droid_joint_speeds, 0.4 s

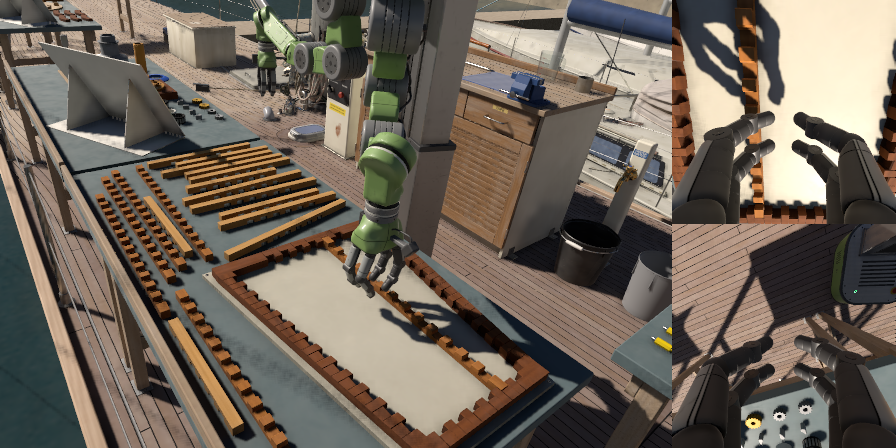R joints 71 -16 84 40 127 139 -34, 217 -600 88, 0 0 -100, 0 100 0, 23, tips 18 -19 146, 18 19 146, -18 19 146, -18 -19 146. L joints 68 -25 74 64 120 147 -109, 216 548 64, -1 1 -100, 94 33 0, 20, tips 18 18 146, 18 -18 146, -18 -18 146, -18 18 146. Torso joints 730. Base. Camera 531 1203 633, -28 -80 -52, -95 29 7

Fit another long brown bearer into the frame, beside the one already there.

[0.00, 0.00, 0.00, 0.00, 0.00, 0.00, 0.00, 0.82, 0.000, 0.000, 0.000, 0.000, 0.000, 0.000, 0.000, 0.000, 0.000, 0.000, 0.000, 0.000, -0.59, 0.13, -0.06, -0.01, -0.11, 0.16, 0.47, 0.82, 0.000, 0.000, 0.000, 0.000, -0.002, 0.000, 0.000, 0.000, 0.000, 0.000, 0.000, 0.000, 0.000, 0.000, 0.000, 0.000]
